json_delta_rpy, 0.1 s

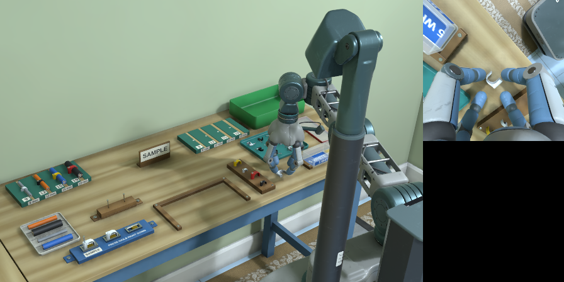R 551 -216 37, 0 0 -100, -7 100 0, 42, tips 0 -31 157, 31 0 157, 0 30 157, -31 0 158. Base. Camera -678 832 1091, 72 -46 -52, -53 -85 3

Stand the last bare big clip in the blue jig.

{"arm": {"position": {"x": 0.2, "y": -0.3, "z": -5.3}, "rotation": {"roll": -0.1, "pitch": 0.0, "yaw": 1.5}, "grip": 0.27}}
